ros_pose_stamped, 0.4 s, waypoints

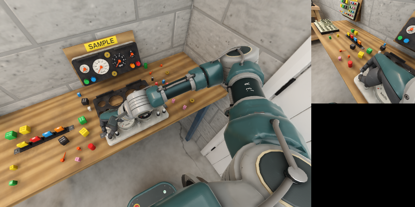R 398 49 69, -26 39 -88, 83 55 0, 0, tips 15 37 124, 16 57 125, 7 45 63, -10 43 56, -22 42 51. Base. Camera 118 -34 599, 52 -24 -82, -43 -90 0
pose: {position: {x: 0.3978, y: 0.0489, z: 0.0686}, orientation: {x: -0.458, y: -0.856, z: -0.115, w: 0.212}}
gripper: {position: 0.0000}
thumb: {thumb_x: 0.0150, thumb_y: 0.0372, thumb_z: 0.1239}
index: {index_x: 0.0159, index_y: 0.0571, index_z: 0.1250}
middle: {middle_x: 0.0069, middle_y: 0.0450, middle_z: 0.0629}
ring: {ring_x: -0.0103, ring_y: 0.0429, ring_z: 0.0559}
little: {little_x: -0.0220, little_y: 0.0422, little_z: 0.0510}
base: {forward: 0.0000, left: 0.0000, turn_left: 0.000}

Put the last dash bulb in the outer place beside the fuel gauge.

pose: {position: {x: 0.3981, y: 0.0481, z: 0.0668}, orientation: {x: -0.458, y: -0.855, z: -0.116, w: 0.212}}
thumb: {thumb_x: 0.0162, thumb_y: 0.0470, thumb_z: 0.1208}
index: {index_x: 0.0172, index_y: 0.0478, index_z: 0.1219}
middle: {middle_x: 0.0069, middle_y: 0.0450, middle_z: 0.0628}
ring: {ring_x: -0.0105, ring_y: 0.0432, ring_z: 0.0556}
little: {little_x: -0.0216, little_y: 0.0422, little_z: 0.0511}
